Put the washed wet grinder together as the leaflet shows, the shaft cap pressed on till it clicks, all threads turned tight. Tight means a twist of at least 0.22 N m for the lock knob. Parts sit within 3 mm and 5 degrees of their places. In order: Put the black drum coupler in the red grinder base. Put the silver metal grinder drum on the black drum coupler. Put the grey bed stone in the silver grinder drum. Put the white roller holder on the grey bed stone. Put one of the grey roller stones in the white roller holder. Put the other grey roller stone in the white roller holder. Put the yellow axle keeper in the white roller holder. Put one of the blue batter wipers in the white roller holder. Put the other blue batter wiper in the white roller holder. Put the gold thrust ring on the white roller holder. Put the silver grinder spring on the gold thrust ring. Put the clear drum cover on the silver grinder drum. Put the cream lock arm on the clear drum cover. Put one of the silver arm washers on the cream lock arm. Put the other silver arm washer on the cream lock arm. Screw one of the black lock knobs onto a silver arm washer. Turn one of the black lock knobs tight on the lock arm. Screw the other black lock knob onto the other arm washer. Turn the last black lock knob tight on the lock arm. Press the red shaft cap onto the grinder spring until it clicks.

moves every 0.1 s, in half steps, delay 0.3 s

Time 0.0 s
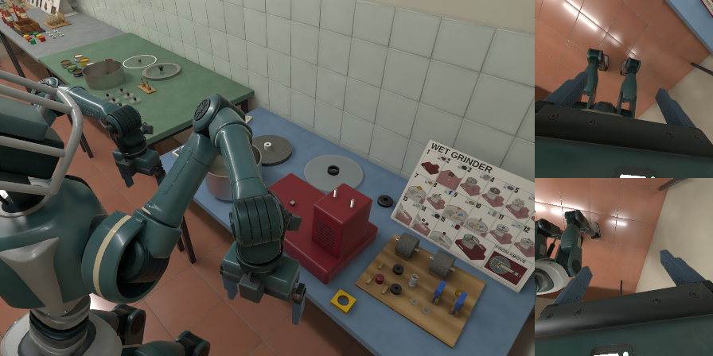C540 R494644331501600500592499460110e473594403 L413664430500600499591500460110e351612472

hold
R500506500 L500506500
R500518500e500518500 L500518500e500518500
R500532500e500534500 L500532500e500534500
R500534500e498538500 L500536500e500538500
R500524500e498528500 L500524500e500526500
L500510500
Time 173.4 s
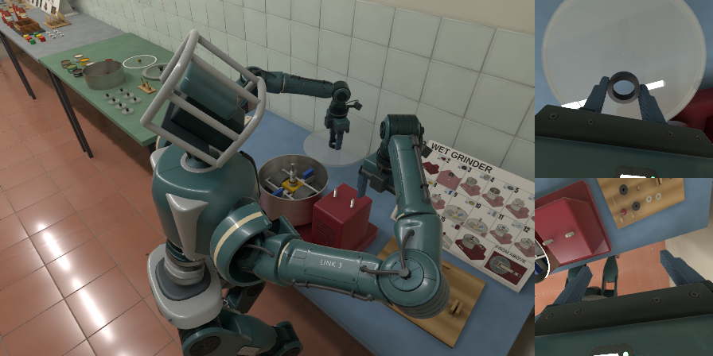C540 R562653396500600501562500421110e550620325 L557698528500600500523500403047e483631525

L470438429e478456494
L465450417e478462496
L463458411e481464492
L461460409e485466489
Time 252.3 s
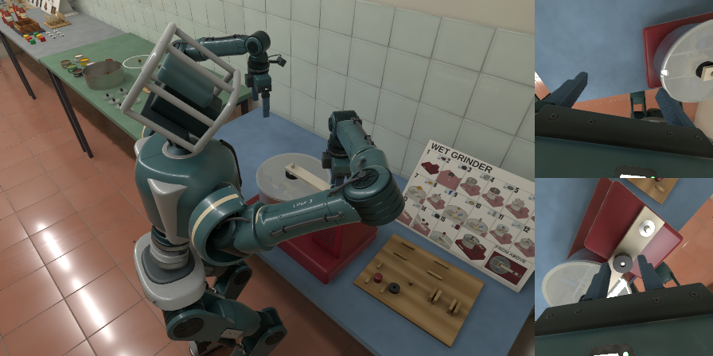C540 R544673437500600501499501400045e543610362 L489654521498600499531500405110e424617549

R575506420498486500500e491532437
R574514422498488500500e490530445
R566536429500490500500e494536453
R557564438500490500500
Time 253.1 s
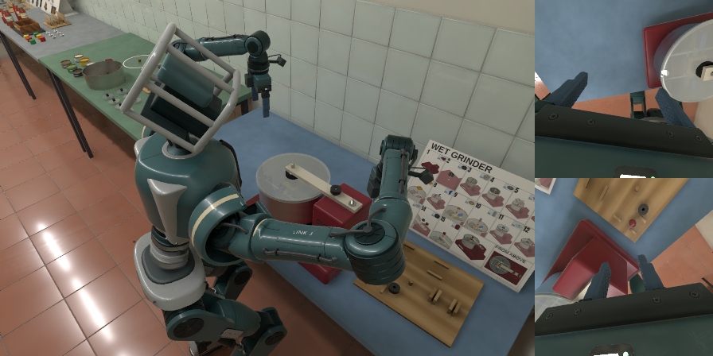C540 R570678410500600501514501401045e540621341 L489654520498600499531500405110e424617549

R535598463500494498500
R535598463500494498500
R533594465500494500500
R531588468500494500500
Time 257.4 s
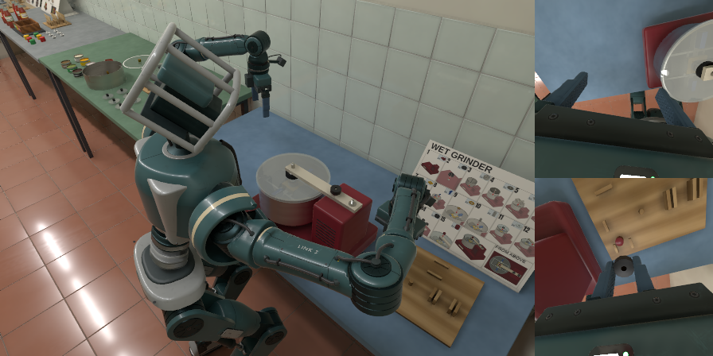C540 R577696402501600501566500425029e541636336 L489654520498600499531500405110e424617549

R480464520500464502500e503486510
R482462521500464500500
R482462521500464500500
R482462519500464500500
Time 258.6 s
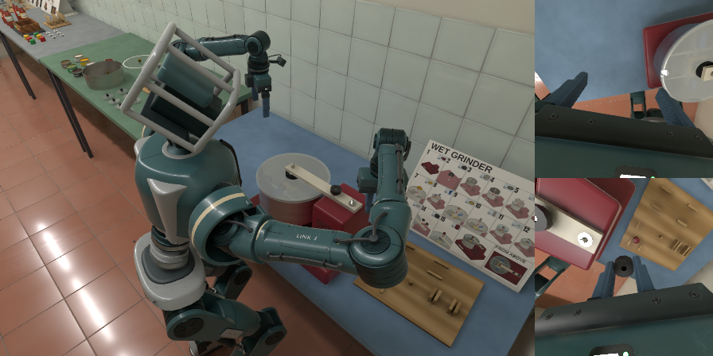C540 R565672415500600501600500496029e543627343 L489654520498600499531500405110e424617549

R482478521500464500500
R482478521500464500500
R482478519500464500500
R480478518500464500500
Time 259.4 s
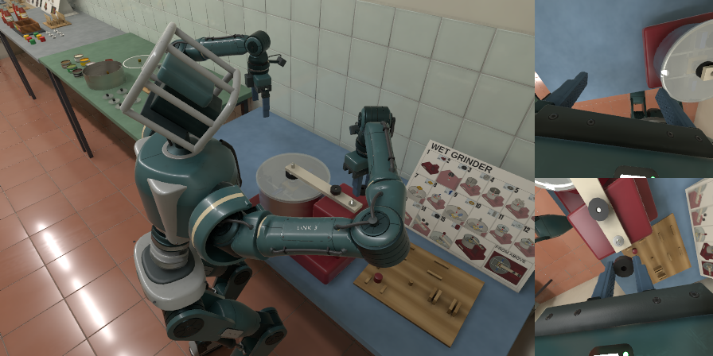C540 R557663423500600501588499548029e544622349 L489654520498600499531500405110e424617549

R491508509500482502500
R498524504
R500520500500500500500
hold
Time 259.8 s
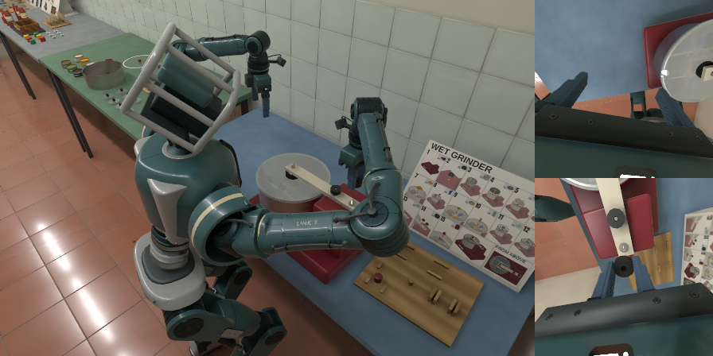C540 R553661427500600500573500568029e545620353 L489654521498600499531500405110e424617549

hold
hold
R502520500
R502540498
R502546498
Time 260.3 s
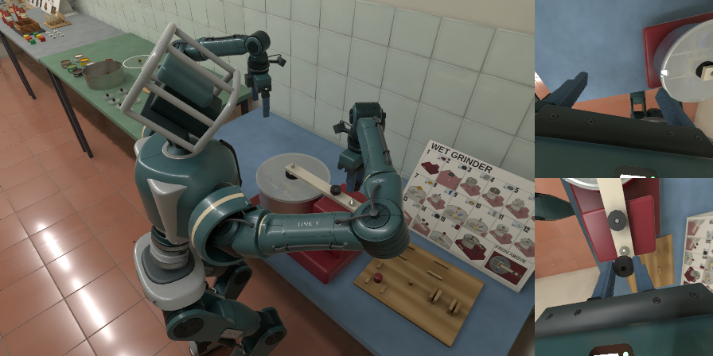C540 R553663427500600500573500568029e545621353 L489654520498600499531500405110e424617549

R502538500
R500528500
R500516500
R500508500
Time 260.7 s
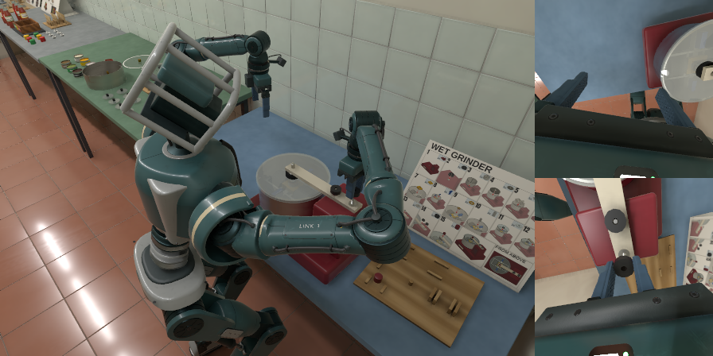C540 R554670427500600500573500568029e546624352 L489654520498600499531500405110e424617549

R500502500
hold
hold
hold
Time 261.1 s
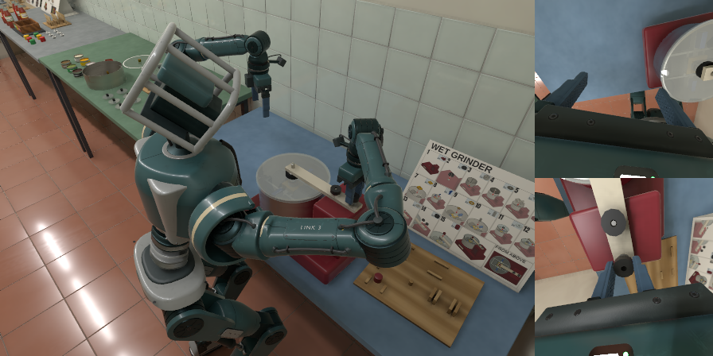C540 R554674427500600500573500568029e547626352 L489654520498600499531500405110e424617549

R500506500
R500512500500508500500e498496500
R500510500500546500500e496490498
R500502500500586500500e496488500
R500500498500606500500
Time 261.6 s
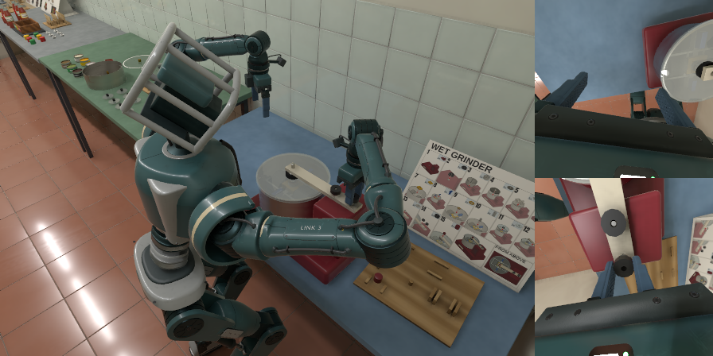C540 R554675427500600500574500568029e547626352 L489654520498600499531500405110e424617549

R500500498500608500500
R500500498500610500500e494486500
R500500498500610500500
R500500498500610500500e494486500
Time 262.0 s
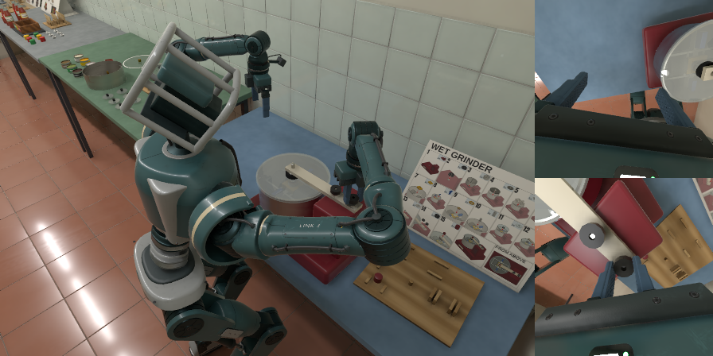C540 R554675427500600501599500512029e546624352 L489654521498600499531500405110e424617549

R500500498500610500500
R500500498500610500500e492482499
R500500498500610500500
R498500498500610500500
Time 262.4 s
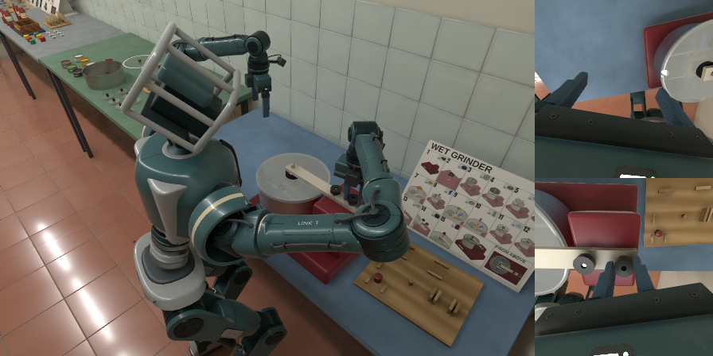C540 R554675427500600501577500436029e545621352 L489654521498600499531500405110e424617549

R498500498500610500500e492482499
R498500498500610500500
R498500498500610500500e490480501
R498500498500610500500
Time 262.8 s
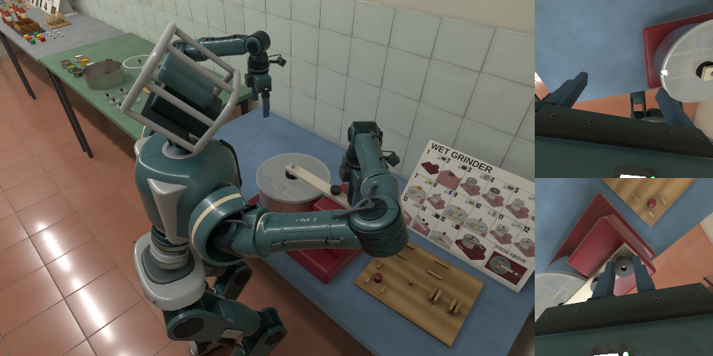C540 R554675427501600501507501400029e544618352 L489654521498600499531500405110e424617549

R498500498500610500500e490478503
R498500498500610500500
R498500500500602500500
R498500500500566500500
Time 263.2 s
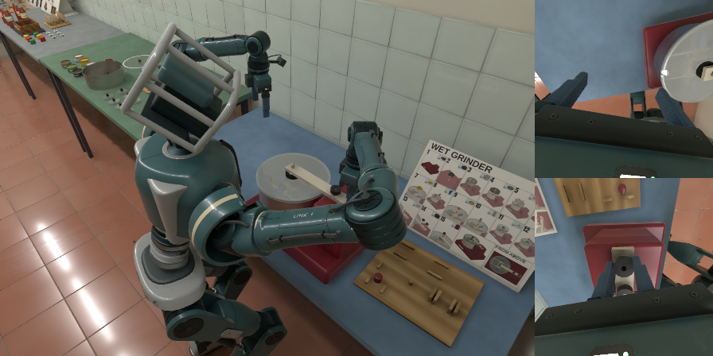C540 R554675427501600500432501426029e542614353 L489654521498600499531500405110e424617549

hold
R498500500500504500500
hold
hold
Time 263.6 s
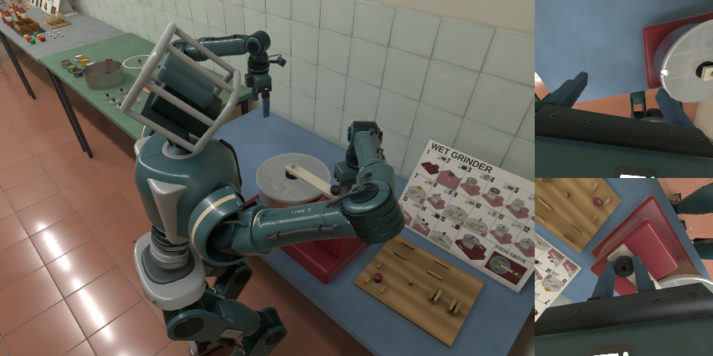C540 R554675427501600500403501477029e540611353 L489654520498600499531500405110e424617549

R498500500500500500512
hold
hold
hold
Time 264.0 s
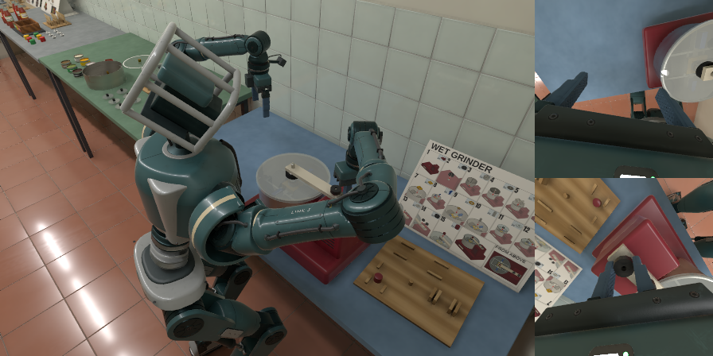C540 R554675427501600500403501477030e540611353 L489654520498600499531500405110e424617549

R500500500500492500500
R500500500500454500500e500504496
R500500498500412500500
R500500498500392500500
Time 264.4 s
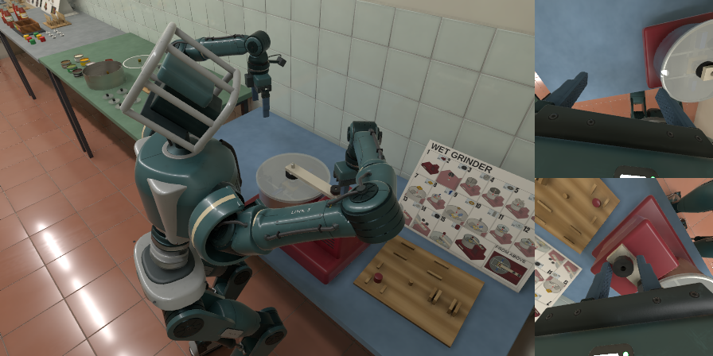C540 R553675427501600500403501475041e540611353 L489654520498600499531500405110e424617549

R502500500500390500500e508518495
R502500500500388500500
R500500502500388500500
R500502500500388500500e506514496
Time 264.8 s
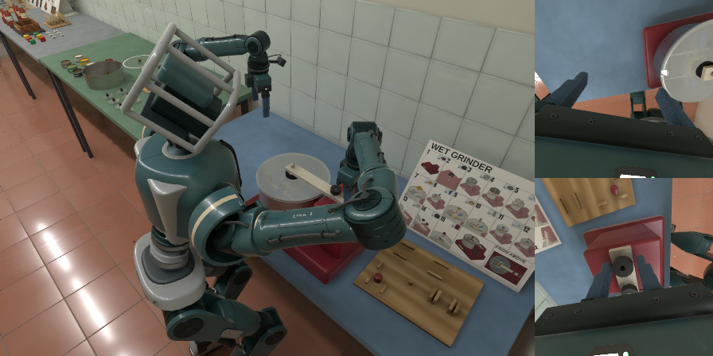C540 R553675426501600500435501424041e542614352 L489654520498600499531500405110e424617549

R500502500500390500500
R500500500500390500500
R500500500500388500500e506516498
R502500500500388500500
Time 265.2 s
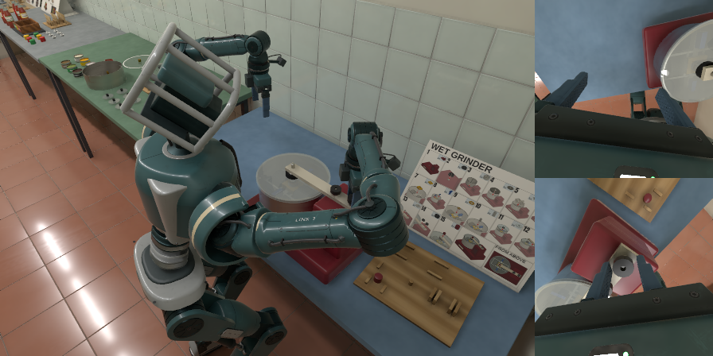C540 R554676427501600501512501401041e543617352 L489654520498600499531500405110e424617549

R500500500500388500500
R500500500500390500500e506512502
R500500500500390500500
R500500502500388498500
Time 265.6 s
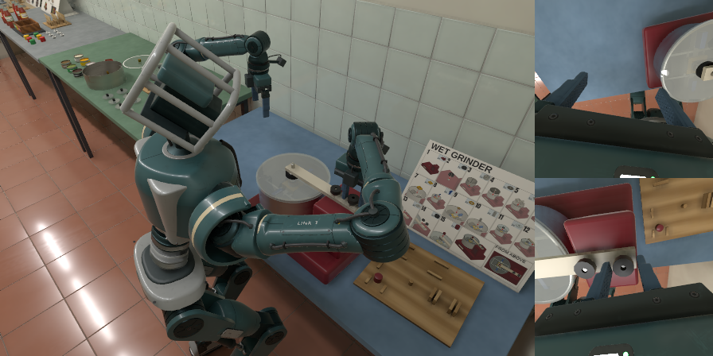C540 R554676427500600501581501441041e545621351 L489654520498600499531500405110e424617549

R500500500500388498500e504510502
R500500500498390500500
R500500500498390500500
R500500500500388500500e504510500
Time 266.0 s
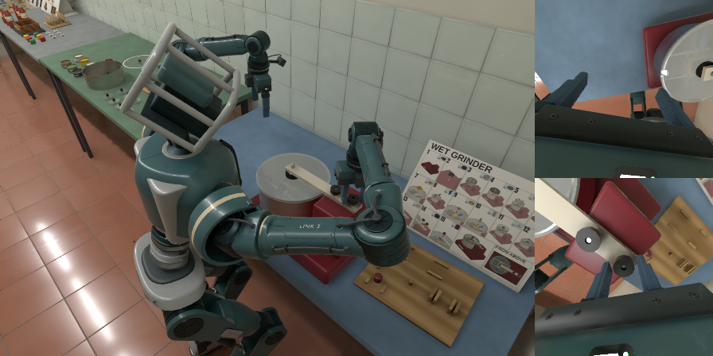C540 R554676427500600501598500519041e546624352 L489654520498600499531500405110e424617549

R500500500500388500500
R500500500500390500500
R500502500500390500500e504512500
R500500500500388500500
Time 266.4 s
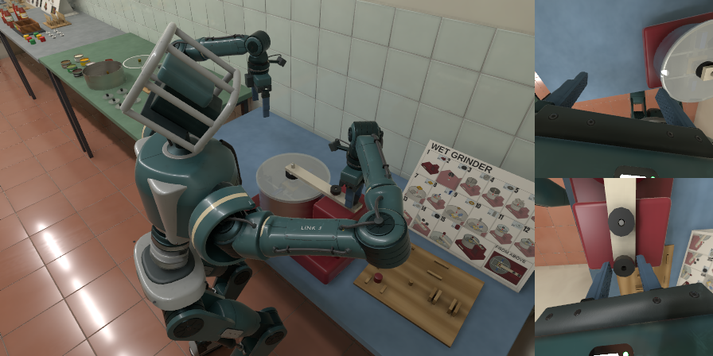C540 R554675427500600500552500585041e547626352 L489654520498600499531500405110e424617549

R498500500500388500500
R498500500500388500500e502508500
R500500500500390500500
R500498500500390500500
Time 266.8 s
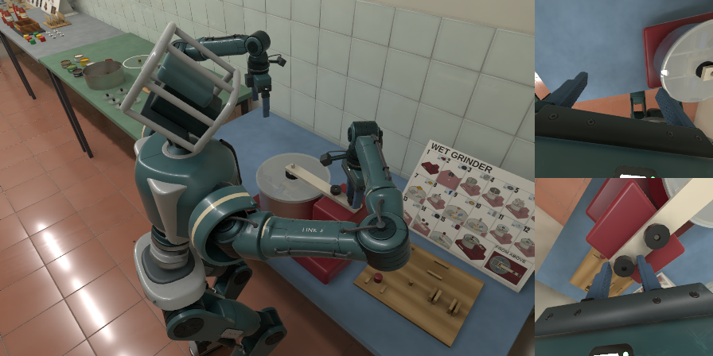C540 R553676427500600500473500596041e548629352 L489654520498600499531500405110e424617549

R500500500500396500500e502508500
R500502500500434500500
R500500500
R500500500500496500500
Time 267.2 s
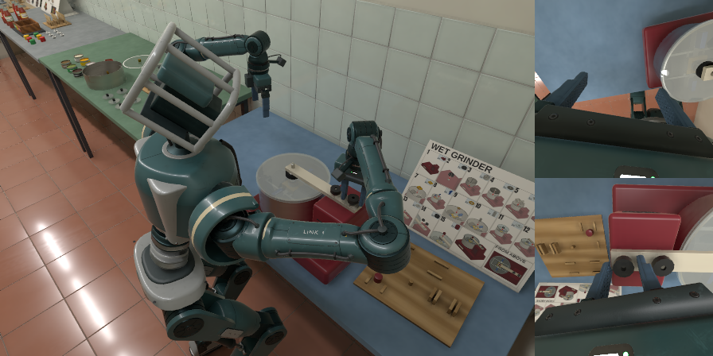C540 R553675427500600500412501547041e549631353 L489654520498600499531500405110e424617549

R500500500500500500460
hold
hold
hold
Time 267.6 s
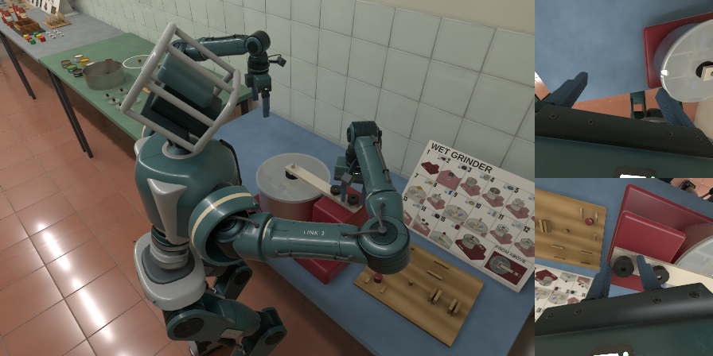C540 R553676427501600500404501528040e549632353 L489654520498600499531500405110e424617549

R498500500500508500500
R498500500500546500500
R498500500500586500500
R500500500500606500500e496488498
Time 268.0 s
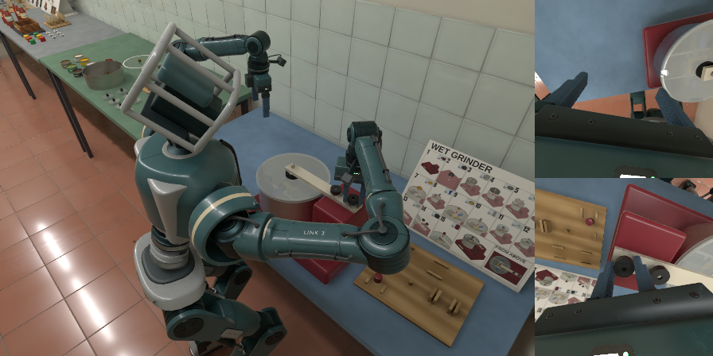C540 R554676427501600500404501529031e549632353 L489654520498600499531500405110e424617549

R500500500502612500500
R500500500500612500500
R500500500500612500500e496486500
R500500500500612500500
